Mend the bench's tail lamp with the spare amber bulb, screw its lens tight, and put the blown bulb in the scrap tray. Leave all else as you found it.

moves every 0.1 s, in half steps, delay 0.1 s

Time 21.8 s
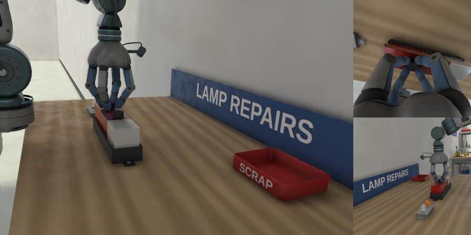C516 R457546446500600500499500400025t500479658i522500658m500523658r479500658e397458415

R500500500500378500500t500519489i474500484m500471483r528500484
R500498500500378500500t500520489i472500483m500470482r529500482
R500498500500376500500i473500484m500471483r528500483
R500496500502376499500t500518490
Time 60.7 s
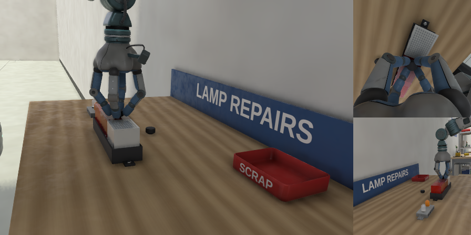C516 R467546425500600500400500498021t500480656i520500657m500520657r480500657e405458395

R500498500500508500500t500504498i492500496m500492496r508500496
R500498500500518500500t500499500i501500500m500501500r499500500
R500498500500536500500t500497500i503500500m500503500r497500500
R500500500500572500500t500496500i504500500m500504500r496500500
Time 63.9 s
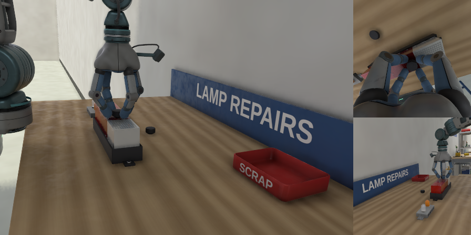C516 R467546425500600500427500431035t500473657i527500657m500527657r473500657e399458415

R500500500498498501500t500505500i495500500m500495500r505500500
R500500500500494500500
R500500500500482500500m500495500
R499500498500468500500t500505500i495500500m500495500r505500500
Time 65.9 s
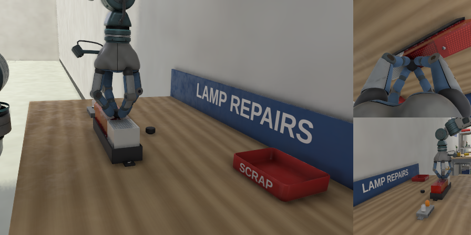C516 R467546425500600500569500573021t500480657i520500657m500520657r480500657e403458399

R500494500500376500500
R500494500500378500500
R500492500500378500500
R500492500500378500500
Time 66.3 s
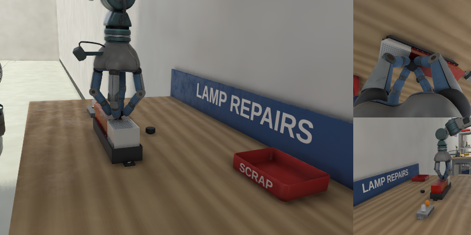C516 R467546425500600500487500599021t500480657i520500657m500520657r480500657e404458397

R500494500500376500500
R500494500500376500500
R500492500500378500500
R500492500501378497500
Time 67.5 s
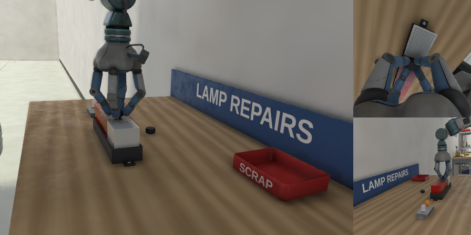C516 R467546425500600500400500501021t500480656i520500657m500520657r480500657e405459395

R500500500500538500500t500497500i503500500m500503500r497500500
R500500500500572500500t500496500i504500500m500504500r496500500
R500500500500604500500i503500499m500503499
R500500500500622500500
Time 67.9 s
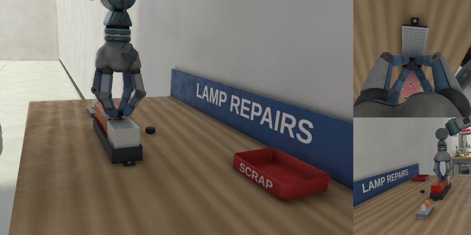C516 R467546425500600500408500538028t500476657i524500657m500524658r477500657e405458395

R500500500500624500500t500499500i502500500m500503500r498500500e501500502
R500500500500624500500t500499500r498500500
R499500498501624502500t500498500
R498500501501626502500i501500500
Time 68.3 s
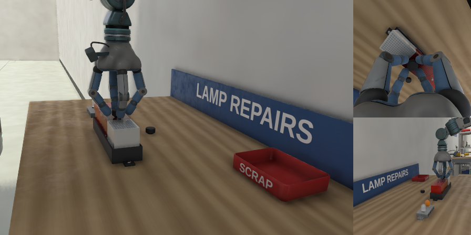C516 R467546425501600500472500596033t500475657i526500657m500526657r474500657e404458396

R498500501500626500500r499500500
R500500500500624500500i501500500
R500500500501624502500
R500500500501624502500
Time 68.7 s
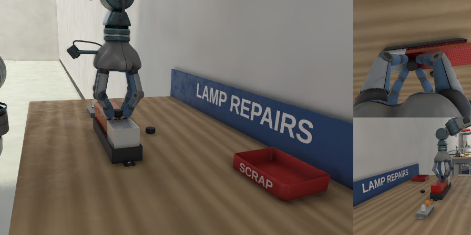C516 R467546425500600500557500582035t500473657i526500657m500527657r473500657e403458398

R500500500500624500500
R500500500500624500500
R500500500500624500500e497500510
R500500500500624500500
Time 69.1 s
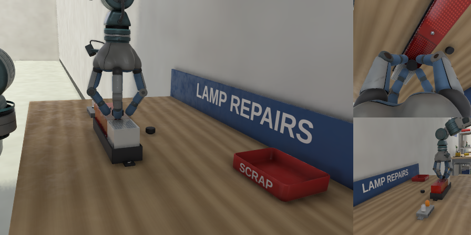C516 R467546425500600500600500506035t500473657i527500657m500527657r473500657e402458401

R499500498500624500500
R500500500500624500500
R500500500500624500500
R500500500500624500500
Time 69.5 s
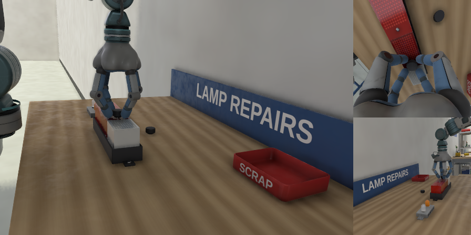C516 R467546425500600500567500426035t500473657i527500657m500527657r473500657e401458404

R500498500500624500500
R500500500500624500500
R500500500500624500500e495500519
R500500500500624500500
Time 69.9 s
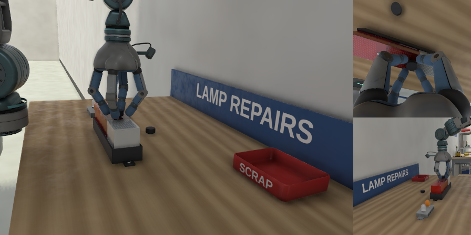C516 R467546425500600500484500401035t500473657i527500657m500527657r473500657e400458410

R499498498500616500500
R498500501500574500500
R499500503500530500500
hold
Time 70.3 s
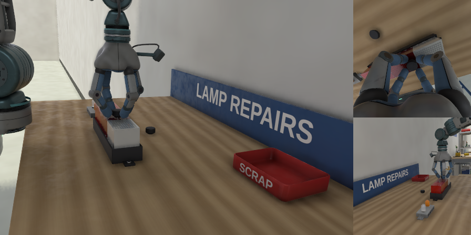C516 R466546425500600500427500432035t500473657i527500657m500527657r473500657e399458414

hold
R500500500
R500500500500496500500t500504500i496500500m500495500r505500500
R500500500500494500500
R500500500500482500500i496500500m500495500r505500500
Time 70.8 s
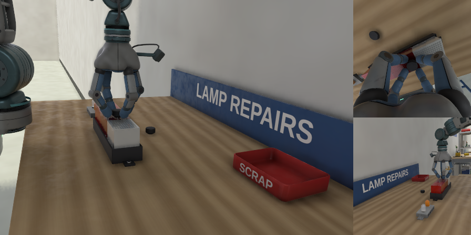C516 R467546425500600500427500432034t500474657i526500657m500526658r474500657e399458414

R499500498500468500500t500504500i496500500m500495500r505500500
R502500499500440500500i496500500m500495500r505500500
R500498500500408500500t500501501i495500500m500499500r501500500
R500498500500386500500t500503498i494500497m500493496r507500496
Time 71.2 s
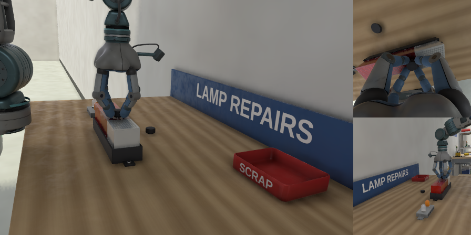C516 R467546425500600500445500416024t500478657i522500658m500521658r478500658e399458413

R500500500500378500500t500510494i483500491m500481490r518500490e507500469
R500500500500376500500t500517490i473500484m500472483r528500483
R500498500500376500500t500518490i472500483m500471482r529500482
R500496500500378500500t500517491
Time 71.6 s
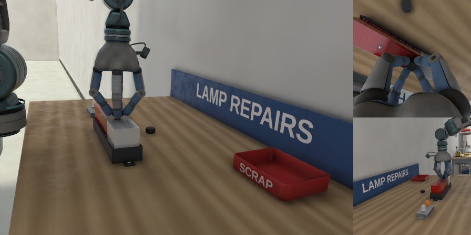C516 R467546425500600500516500401022t500479656i521500657m500520657r480500657e401458407

R500496500502378499500m500472483r528500483
R500496500503378501500
R500496500500376500500
R500496500500376500500
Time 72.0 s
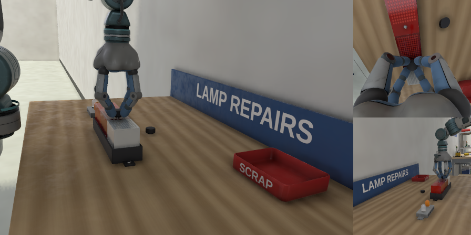C516 R467546425500600500586500449021t500480656i520500657m500520657r480500657e402458403

R500494500500378500500
R500494500500378500500
R500494500500378500500
R500494500500378500500
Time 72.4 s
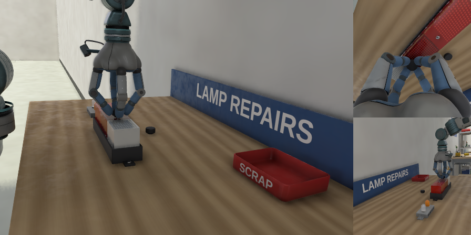C516 R467546425500600500589500545021t500480656i520500657m500520657r480500657e403458400

R500494500500376500500
R500494500500376500500
R500492500500378500500
R500492500499378498500
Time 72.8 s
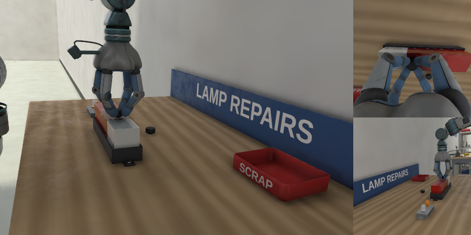C516 R467546425500600500522500598021t500480656i520500657m500520657r480500657e404458398

R500494500499378498500
R498500501500376500500
R500502500500376500500
R500500500500378500500
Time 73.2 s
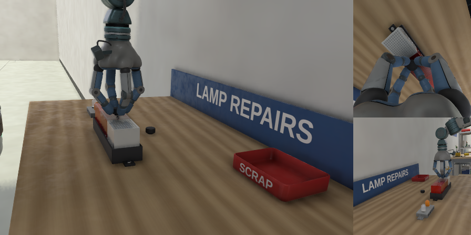C516 R467545425500600500438500579021t500480656i520500657m500520657r480500657e404458396

R498500501500378500500
R500500500500404500500
R500498500500450500500
hold
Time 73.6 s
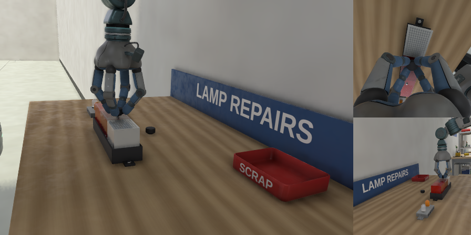C516 R467545425500600500400500509021t500480656i520500657m500520657r480500657e405458395

hold
hold
R503486501500520500500
R510472504500540500500
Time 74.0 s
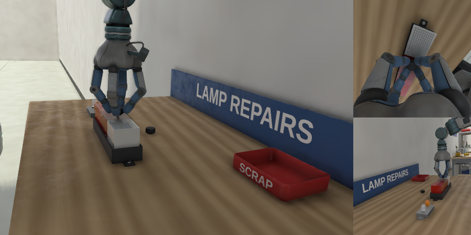C516 R467545425500600500400500502021t500480656i520500657m500520657r480500657e405458395

R527472513500556500500e519504510
R548482523500568500500
R570494534500582500500
R582502542500594500500t500516492i472500482
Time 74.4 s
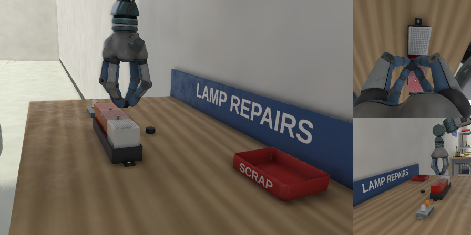C516 R472540427500600500408500539021t500480656i520500657m500520657r480500657e409459397

R580516543500602500500
R571530536499608498500
R551554525499608498500
R532572515499604498500
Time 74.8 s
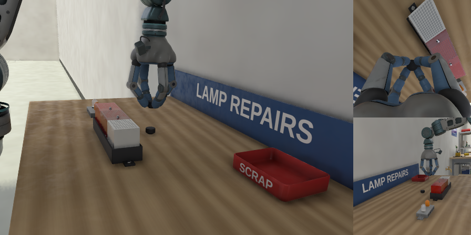C516 R488543436499600500456500590021t500480656i520500657m500520657r480500657e424463408

R514580507500594500500
R503576503500578500500
R498560501499554498500
R499544498501532497500
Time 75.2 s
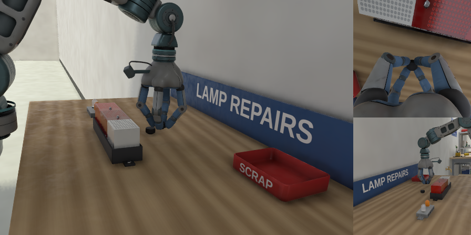C516 R493558438499600500522500598021t500480656i520500657m500520657r480500657e431466413

R499530498502514499500
R499522498500504500500t500513494i476500486m499475486r525500486
R500512500t500510496i480500489m499480489r520500490
Rm499480489
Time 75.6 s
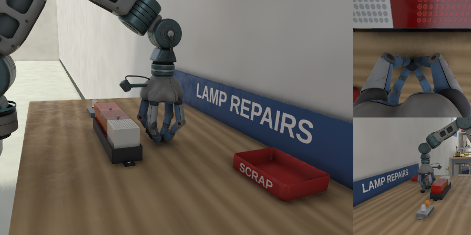C516 R493566437500600500536500593021t500480656i520500657m500520657r480500657e433467414

Rm499480489
Rm499480489
hold
Rt500505498i490500495m500489495r511500495
R500500500500498500500t500500499i501500500m500499500r500500499
R500498500500496500500t500498500i502500500m500502500r498500500
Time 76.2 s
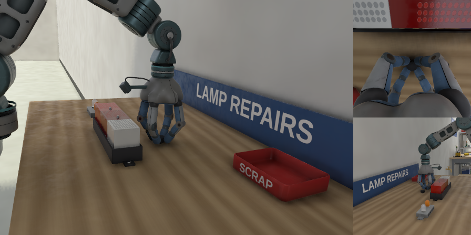C516 R493566438500600500536500593022t500479656i521500657m500520657r480500657e433467414

R500498500500494500500t500496500i504500500m500504500r496500500
R500498500500494500500t500489501i510500500m500512500r488500500
R500496500500496500500t500476501i523500500m500525500r476500500
R500488500t500468501i532500500m500533500r467500500
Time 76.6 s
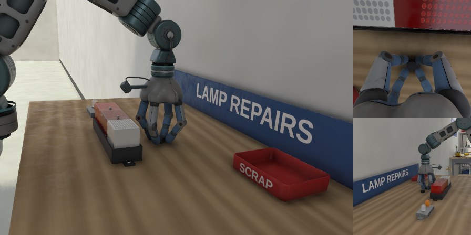C516 R493566438500600500532500595037t500471657i527500657m500527658r472500657e433467414

R500472500t500471500i532500500m500531500r469500500
R500450500
R500428500
R488416498500502500500t500497500e469484482
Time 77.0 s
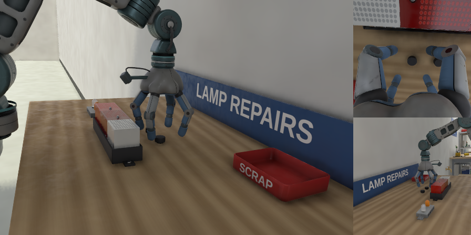C516 R493558438500600500532500595101t500439657i560500657m500560658r440500658e431466414

R471416497500504500500
R447432491
R425458490501502502500
R413480488501502502500
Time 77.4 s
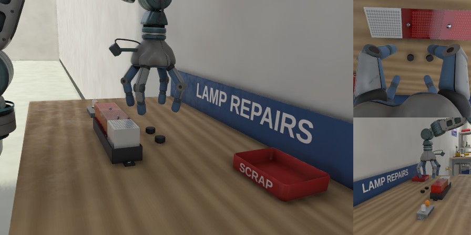C516 R485543437501600500533500594105t500438658i562500657m500562658r438500657e422461409

R410494487499504503500
R418510490
R432528493
R454544493501502502500
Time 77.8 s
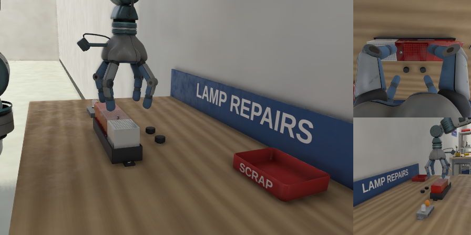C516 R467543435500600500535500594105t500438658i562500657m500562658r438500657e407458403

R476554495
R491550499
R498536501
R500520500
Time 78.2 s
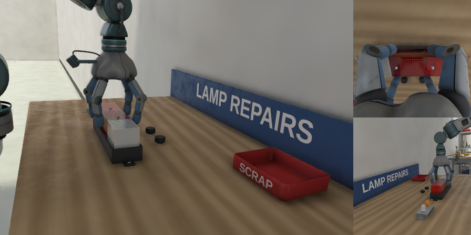C516 R463553434500600500536500593105t500438658i562500657m500562658r438500657e405458401

hold
hold
hold
Rt500505500i495500500m500495500r505500500
hold
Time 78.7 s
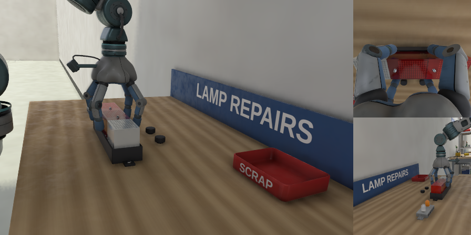C516 R463555434500600500536500593105t500438658i562500657m500562658r438500657e406458402

Rt500505500i495500500r505500500
Rt500505500i495500500m500495500r505500500
Rt500505500i495500500m500495500r505500500
Rt500505500i495500500m500495500r505500500
Rt500505500i495500500m500495500r505500500
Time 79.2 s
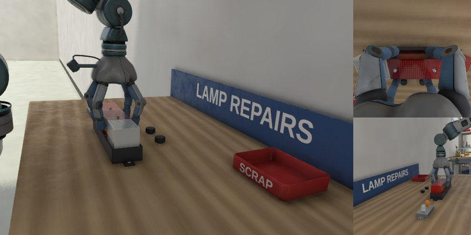C516 R463555434500600500536500593091t500445658i556500657m500555658r444500657e406458402

Rt500501500i495500500m500495500r505500500
Ri499500500m500499500r501500500
Rt500506499i492500499m500491498r509500499
Rt500513498i482500497m500482496r518500497
Rt500518496i475500494m500475494r525500494
R500492500r524500494
R500480500
R500460500t500515497
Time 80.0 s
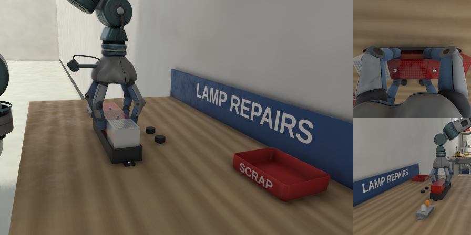C516 R463554434500600500536500593081t500450657i551500657m500550657r449500657e406458402

R500438500
R503424501
R505424502
R523438508
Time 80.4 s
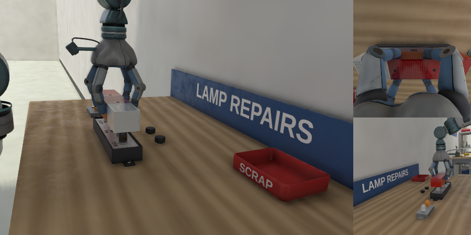C516 R463543434500600500536500593081t500450657i550500657m500550657r449500657e402458400

R545462516
R571484525
R591496532
R602500534
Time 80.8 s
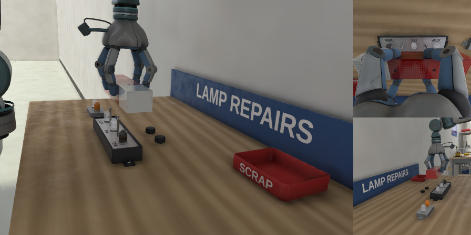C516 R471533437499600500536500593081t500450657i550500657m500550657r449500657e408458404

R607502534499500498500
R605506535
R601516536
R588538531
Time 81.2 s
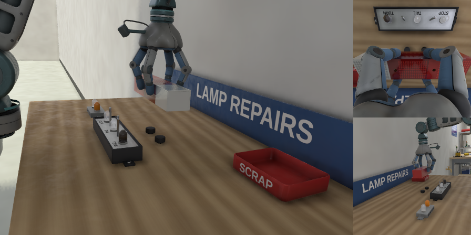C516 R493534444499600500536501593081t500450657i550500657m500550657r449500657e427463416

R567566522
R542584513
R520590507e525526503
R505580502
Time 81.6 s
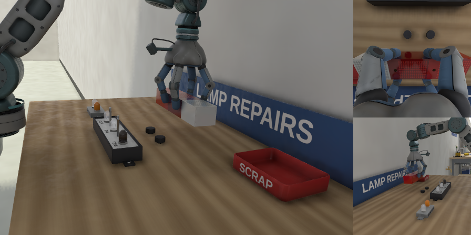C516 R508546448499600500536501593081t500450657i550500657m500550657r449500657e441472423

R499562498
R497544499
R498532501
R498520501
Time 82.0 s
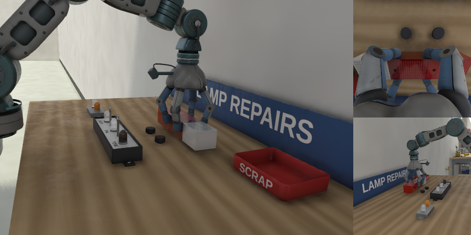C516 R508560449500600500536500593081t500450657i550500657m500550657r449500657e444475423

hold
hold
hold
Rt500511498i483500496m500482496r518500496
R500500500t500504499i494500499m500494499r506500499
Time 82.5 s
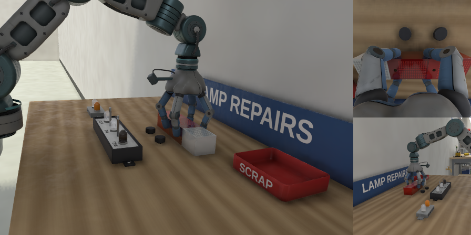C516 R508562449500600500536500593083t500449657i551500657m500551657r449500657e444475423

Rt500499500i501500500m500501500r499500500
Rt500497500i503500500m500503500r497500500
Rt500495500i505500500m500505500r495500500
Rt500493500i507500500m500507500r493500500
Rt500494500i507500500m500507500r494500500
Rt500497500i503500500m500503500r497500500
R500498500
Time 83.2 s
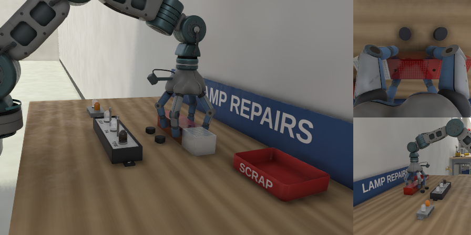C516 R508562449500600500536500593096t500442657i558500657m500558657r442500657e444475423

R500484500t500501500
R500466500
R499446498
R497432497
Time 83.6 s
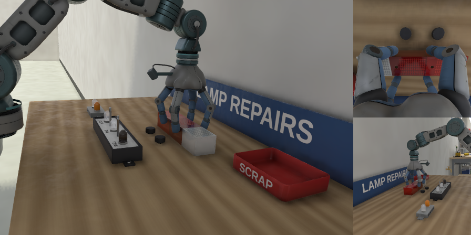C516 R508558449500600500536500593098t500442657i559500657m500559657r441500657e444475423

R486434486
R470444473
R453462459
R440478449
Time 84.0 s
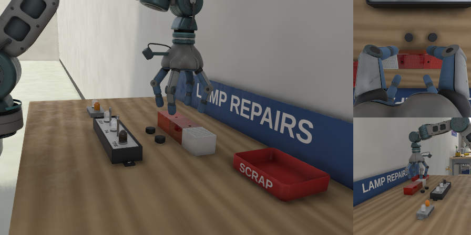C516 R505546446500600500536500593098t500442657i559500657m500559657r441500657e438470420

R435486442
R435488442
R443490450
R454492461
